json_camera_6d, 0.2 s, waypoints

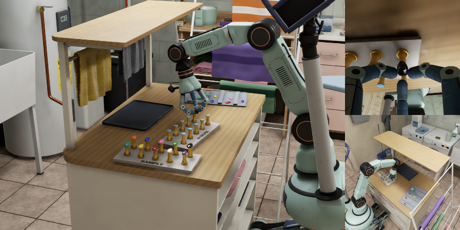R 99 -10 1958, 29 94 17, 86 -33 39, 17, tips 0 -18 133, 15 9 133, -12 6 131. Base. Camera 1600, 0 -93 -36
{"arm": {"position": [0.099, -0.010, 1.958], "rotation": [-0.428, -0.031, 0.903, 0.857, -0.330, 0.395], "gripper": 0.017, "thumb": [0.000, -0.018, 0.133], "index": [0.015, 0.009, 0.133], "middle": [-0.012, 0.006, 0.131]}, "base": [0.000, 0.000, 0.000]}

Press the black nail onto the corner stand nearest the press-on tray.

{"arm": {"position": [0.100, -0.009, 1.958], "rotation": [-0.439, -0.036, 0.898, 0.852, -0.335, 0.403], "gripper": 0.024, "thumb": [0.000, -0.022, 0.133], "index": [0.018, 0.011, 0.133], "middle": [-0.015, 0.008, 0.131]}, "base": [0.000, 0.000, 0.000]}
